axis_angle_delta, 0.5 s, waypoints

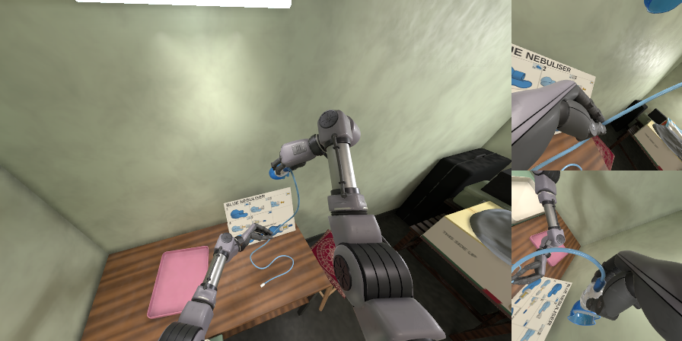R 723 -48 640, 44 19 -88, -31 95 5, 27, tips 15 29 124, 23 71 125, 5 71 125, -12 43 56, -28 40 51. L 671 -13 287, 7 -95 -29, -100 -7 -1, 1, tips 15 -36 126, 21 -52 126, 5 -51 127, -11 -47 121, -28 -48 109. Base. Head 6 40. Camera 245 9 1028, 76 8 -64, 10 -99 0

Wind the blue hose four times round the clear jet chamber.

right position: 0.9 -3.4 -0.5; rotation: 0.45 0.05 -0.89 6.6; gripper: 1.3; thumb: 0.7 4.1 -2.0; index: -0.2 -2.4 -0.8; middle: 0.0 -2.3 -1.0; ring: 0.0 0.0 0.0; little: 0.0 -0.1 0.0
left position: 0.7 1.1 -0.2; rotation: 0.81 0.09 -0.58 4.7; gripper: 0.0; thumb: 0.2 -2.1 -0.8; index: -0.1 0.9 -0.4; middle: 0.0 0.8 -0.5; ring: 0.0 0.0 0.0; little: 0.0 -0.1 0.0
base: 0.0 0.0 0.0
head: -0.1 0.0
